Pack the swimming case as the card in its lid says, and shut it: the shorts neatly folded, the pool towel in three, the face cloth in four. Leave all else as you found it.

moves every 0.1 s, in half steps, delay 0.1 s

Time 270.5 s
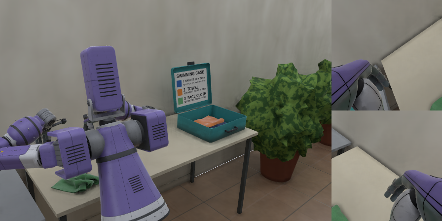C519 R401665626500600500436500576062t515508624i521585626m504586625r487586622e483637640 L355665588500600500564500423062t515492624i521415625m504414625r487414621e334638506

R488522496501470494500t500509500i500496500m501497500 L502528496500504500500t500495500i500503500m500501500
R488522496499470493500t500501500i500501500m500499500 L502526496t500498500i500502500m500502500r500502500
R488522496499468493500i500499500m500499500 L504526497500502500500t500494500i500503500
R488520496499468493500t500497500m500499500r500499500 L503526499t500499500i500501500m500502500r500502500
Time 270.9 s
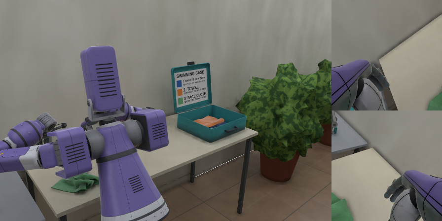C519 R399670626506600501420504560056t515513624i521584626m504584626r487585622e484639640 L356671587500600500562500422058t515489624i521417625m504416625r487416622e334640505

R488520496499470493500i500498500 L503528499502502501500t500497500i500502500
R489522495499470493500t500501500r500498500 L504526497502504501500t499501500i500501500m500502500r500502500
R489520495501470494500t500504500m500499500 L504526497
R488520496501470494500t501508499i500497499m500497499 L504526497500502500500t499500500i500501500m500502500r500502500
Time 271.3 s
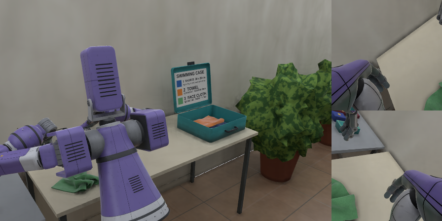C519 R397674625511599502409509540057t515511624i521583626m504583626r487583622e483640640 L357676587500600500561500420054t515487624i521419625m504418625r487418622e335643503

R488520496499470493500t500502500i500499500m500499500 L504526497500502500500t500496500i500502500m500501500
R488522496498470495500t500505500i500496500m500497500r500499500 L502526496500504500500t500498500m500502500r500502500
R489522495499470493500t500497500i500499500m500500501e493500501 L502528496t501495500i500503500
R489520495501470494500t500498500m500499500r500498500e489498499 L504526497500502500500t500500499i500501500m500502500r500502500
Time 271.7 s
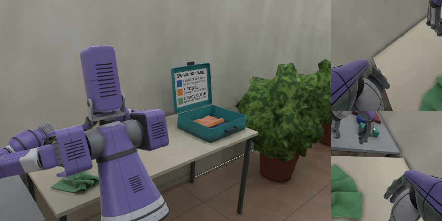C519 R395679624515599505403514519049t515517624i521580626m504580625r487582622e482642639 L357682587500600500559500419050t515485624i521421625m504419625r487420622e335645501

R488520496501470494500e487500498 L504526497500502500500t500501500r500501500
R488522496499470493500t500499500r500498500 L504526497502502501500t500501500i500501500m500502500r500502500
R488522496499470493500m500499500 L504526497502502501500r500501500
R489520495499470493500 L504526497500504500500t500498500i500502500m500502500r500502500
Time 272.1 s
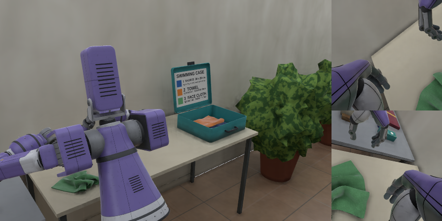C519 R392683623519598509402519496051t515514624i521580625m504580625r488580622e479642639 L358688586499600501558501418048t515485624i521422625m504421625r487421622e336647499

R491520495501470494500t500505500i500497500m500499500 L502526496t500495500i500502500
R489520495501470494500t500502500i500498500m500499500r500499500 L504526497500502500500t500498500m500502500r500502500
R489520495499470493500t500505500i500497500m500498500 L503526499t500495500i500503500r500501500
R488520496499470493500t500499500i500499500r500498500 L503526499500502500500t499500500i500501500m500502500r500502500
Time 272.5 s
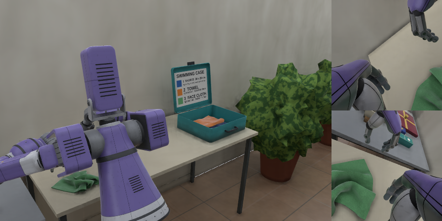C519 R390688622521597514406524474047t515517624i521578625m504579625r488579622e475643638 L359693585499600501556501417043t515482624i521424625m504423625r487423622e337650498

R490522497499470493500t500499500 L504526497500504500500t500496500i500502500r500501500
R489522495499470493500t500499500r500498500 L504526497502504501500t500501500i499500500r500502500
R489520495501470494500m500499500 L502526496i500501500m500501500r500501500e501504494
R489520495501470494500t500501500i500499500 L502526496500502500500t500501500r500502500
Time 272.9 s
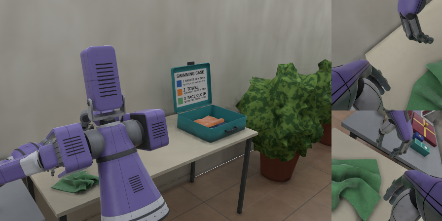C519 R388692621523596518416529454046t515517624i521577625m504577625r488578622e469644637 L359699585499600501554501416039t515480624i521426625m504425625r487425622e338652496

R491520495499470493500t500504500i500498500m500499500 L504526497500502500500m500501500r500501500
R489520495499470493500t500502500m500499500r500498500 L504526497500502500500t500498500i500502500m500502500r500502500
R489522495501468494500t500505500i500497500m500498500 L504526497500504500500t500495500i500503500r500501500
R491520495501472494500t500499500i500499500m500499500 L502524496t500499500i500501500
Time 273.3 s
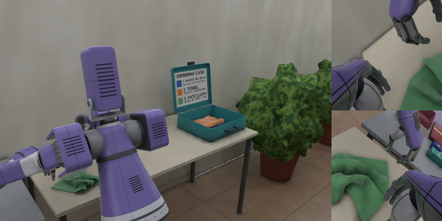C519 R386696620523595523430533436042t515519624i521575625m504576625r488576622e463646635 L360705584499600501553501415038t515480624i521427625m504427625r487427622e338654495

R495512497500482496500t500499500 L501516498
R498504499i500501500
hold
R500500500
R500500500499502502500t500501500 L500500500t500499500i500501500
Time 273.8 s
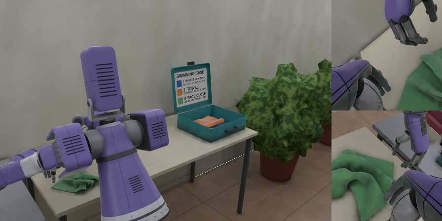C519 R385699620523594526439534429041t515519624i521575625m504575625r488575622e459646633 L360707584499600501552501415037t515479624i521428625m504427625r487427622e339655495

R502506501500514504500e515498506 L500502500i500501500
R504510502498528508500t500501500 L502504501
R505512503497534510500t500504500i500498500m500498500 L504506502500502500500
R506514501497536510500t500501500m500499500r500499500 L504506502r500501500
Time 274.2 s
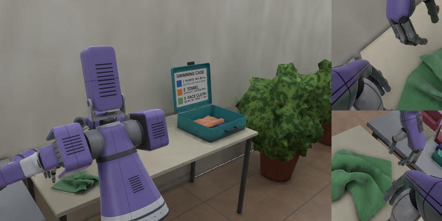C519 R385700620522595523431532435041t515519624i521575625m504575625r488575622e462647634 L360708584499600501552501415036t515479624i521428625m504427625r487427622e339655495

R506514501499536511500t500504500i500498500m500499500 L503506499m500501500
R506514501499536511500t500499500i500501500r500498500 L503506499t500499500m500501500
R506512501498534513500i500500501m500499500 L502506501
R504514500496534512500t499500500i501500500 L504506502500502500500
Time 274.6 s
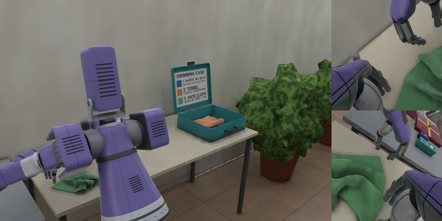C519 R386703620520597516414525456036t515522624i521573625m504574625r488574622e469650635 L361709584499600501551501414035t515478624i521428625m504428625r487428622e339656495

R506514501497534510500t499500500i500499500 L504506502
R506514501497534510500t500499500i500498500r500499500 L502506501r500501500
R506514501499534511500t501500500m500499500 L503506499i500501500m500501500
R508514502499536511500i500499500m499500500e526512498 L504506500t500499500m499500500
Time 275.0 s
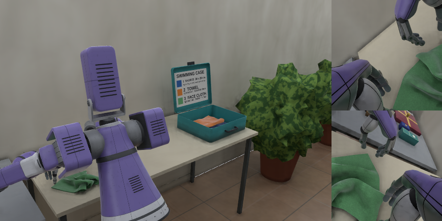C519 R387706620516598509404517479037t515521624i521573626m504573625r488573622e476654635 L361710585499600501550501414034t515478624i521428625m504428625r487428622e339656495

R506512501497534510500t500505499i500497499m500499499 L504506502500502500500m500501500
R506514501497536510500t500502500i500499500m500499500r500499500 L502506501
R506516501499534511500t500503500i500497500 L502506501
R506514501499534511500t500500501i500500501 L503506499t500499500r500501500
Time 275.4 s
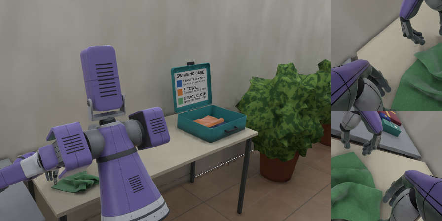C519 R388709620510599505401510505033t515524624i521570625m504572625r488572622e481657634 L362712585499600501550501413033t515477624i521429625m504429625r487429622e340657495

R506514501497534510500t500502500i500498500 L503506499
R507514499497536510500t500499500i500500499r500499500 L502506501502502501500
R507514499499536511500t500499500m500498500 L502506501i500501500
R506514501500532509500t500499500i500501500 L502506501
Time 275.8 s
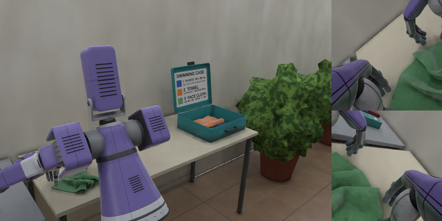C519 R390712620503600501405503530031t515524624i521569625m504571625r488571622e485663631 L363713585499600502549502413032t515476624i521429625m504429625r487430622e340658495

R504518500499520506500m500499500 L502512501
R501520498 L500518500
R500520500 L500520500
R500520500e497500501 L500518500
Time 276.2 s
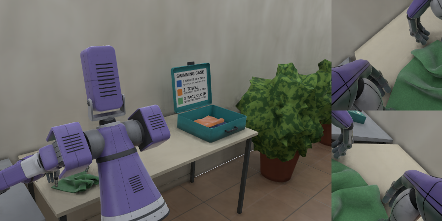C519 R390715620498600500411498545031t515524624i521570625m504570625r488571622e486667629 L363715585499600502549502413031t515476624i521430625m504429625r487430622e341659495

R500514500e499498502 L500512500
R502508501 L500508500
R500506500 L500506500
R500506500 L500506500
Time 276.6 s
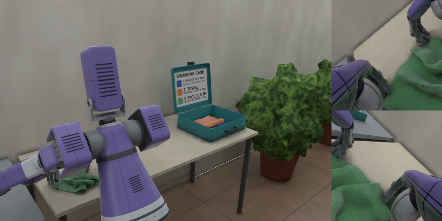C519 R390718620498600501411498545031t515524624i521570625m504570625r488571622e486668629 L363718585499600502549502413031t515476624i521430625m504429625r487430622e341660495

R500504500 L500504500
hold
L500504500
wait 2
Rt500503500i500498500m500499500r500495500 Lt500497500i500501500m500501500r500504500
Rt501509498i500495499m500497499r500494500 Lt501490498i500505499m500503499r500505500
Rt501516496i500491498m500495499 Lt501484496i500508498m500504499r500505500
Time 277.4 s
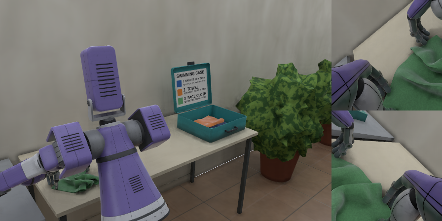C519 R390719620498600501411498545031t515524624i521569625m504570625r488570622e486668629 L363719585499600502549502413031t515476624i521430625m504430625r487430622e341660495

Rt501515496i500491498m500495499r500496500 Lt501485496i500509498m500505499r500503500
Rt501513496i500492498m500495499 Lt501487496i500508498m500504499r500503500
Rt500506498r500497500 Lt501494498i500505499m500503499r500503500
Rt500502500i500498500r500497500 Lt500498500m500502500r500503500
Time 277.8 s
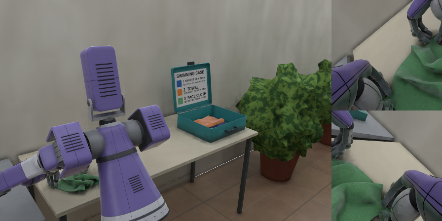C519 R390719620498600501411498545007t516540620i521560623m504564624r488564622e487668629 L363719585499600502549502413007t516460620i521440623m504435624r488436622e341661495

Rt500498502 Lm500502500
Rt500500501i500499500m500498500r500497500 Lt500499500i500501500m500502500r500502500
Lt500498500i500502500m500503500r500502500
Rt500503500i500497500m500497501r500498500 Lt500496499i500503500m500503500r500502500
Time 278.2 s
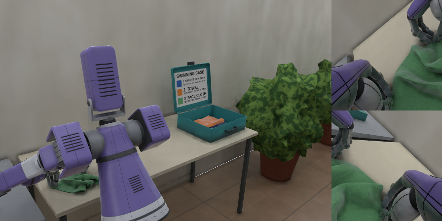C519 R390719620498600501411498545003t516541621i521558623m504562624r488560622e487668628 L363719585499600502549502413002t516457620i521442623m504438624r488439622e341661495

Rm500498500r500498500 Lt501494498i500505499m500503499r500502500
Rt500505498i500496499m500497499 Lt501492497i499506498m500504499r500502500
Rt500508497i499494498m500496499r500497500 Lr500502500
Lt501491497i499507498m500503500r500502500
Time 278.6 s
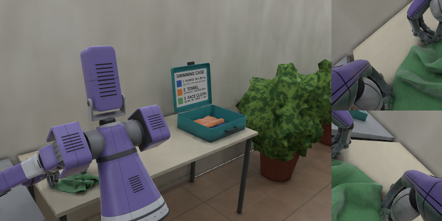C519 R390719620498600501411498545000t516544621i521555623m504559624r488558622e487668629 L363719585499600502549502413000t516454619i521444623m504442623r488441622e341661495

Rt501508497i499494498m500497499 Lt502489495i500509497m500503499r500502500
Rm500498499r500499500 Lt499512505i501495502m500496502r500499500
Rt502505499i500494499m500498500r500499500 Lt500504502i500499500m500498501r500501500
Rt502507498i500493498 Lt500511505i500497502m500498503r500499500
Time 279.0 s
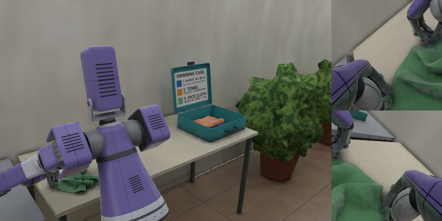C519 R390719620498600501411498545000t515546620i520555623m504556623r488556622e487668629 L363719585499600502549502413000t515456621i521443624m504442624r488443622e341661495

Rt502509496i500491497m500498500r500498500 Lt500502501i500498501m500499501r500502500
Rt502508497i500492497m500498500r500497500 Lt501494498i500503499m500501499
Rt502505499i500494498 Lt502483494i500509497m500505498r500503500
Rt502505498i500493498 Lt502483493
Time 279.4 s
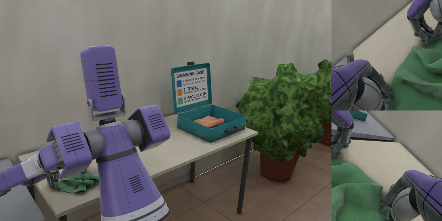C519 R390719620498600501411498545000t515547620i521555624m504554624r488553622e487668629 L363719585499600502549502413000t516457622i521444624m504442624r488444622e341660495

Rt502508497i499491497m500498499 Lt502481491i499511496m500506498
Rt502511495i499490496m500497499r500499500 Lt503481491i499513495m500505498
Rt503519490i499485493m501494497 Lt504481490i499514494m500505498r500501500
Rt504520490i499484493 Lt504481490i499515494
